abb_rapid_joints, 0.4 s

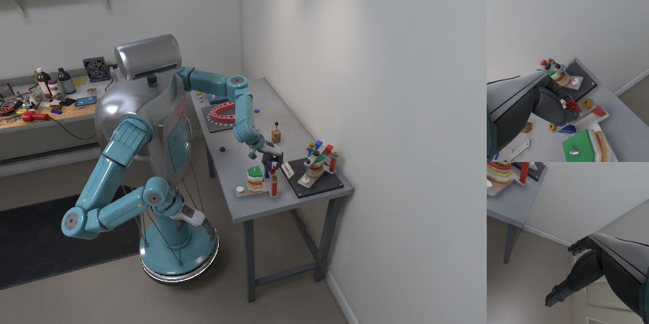R joints -26 47 44 144 58 -86 19, 318 -395 111, -9 0 -100, 100 0 -9, 96, tips 15 -12 123, 21 106 124, 4 106 125. L joints 98 -8 -95 72 55 -96 107, 548 -64 139, 0 0 -100, -89 -46 0, 9, tips 16 -30 124, 16 -62 125, 7 -45 63. Torso joints 269. Base. Camera 621 -992 963, -15 75 -65, 98 17 -4
T_ROB_R: MoveAbsJ [-26.4,47.5,43.8,143.8,57.9,-86.1,18.6], vmax, fine, tool0;
T_ROB_R: g_MoveTo 96.0;
T_ROB_R: Set_thumb [15.0,-12.0,123.1];
T_ROB_R: Set_index [21.2,105.6,124.3];
T_ROB_R: Set_middle [4.0,106.3,125.3];
T_ROB_L: MoveAbsJ [97.9,-7.8,-95.0,72.2,54.9,-95.9,107.0], vmax, fine, tool0;
T_ROB_L: g_MoveTo 8.6;
T_ROB_L: Set_thumb [15.5,-30.0,124.0];
T_ROB_L: Set_index [15.5,-62.5,125.2];
T_ROB_L: Set_middle [6.5,-44.6,63.1];
Set_torso [269.0];
Set_base [0.0,0.0,0.0];

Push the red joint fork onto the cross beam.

T_ROB_L: MoveAbsJ [97.8,-7.3,-95.1,72.6,54.8,-95.8,107.1], vmax, fine, tool0;
T_ROB_L: g_MoveTo 0.0;
T_ROB_L: Set_thumb [16.3,-37.1,122.1];
T_ROB_L: Set_index [16.8,-55.1,123.1];
T_ROB_L: Set_middle [6.5,-45.0,64.0];
Set_base [0.0,-0.1,0.0];
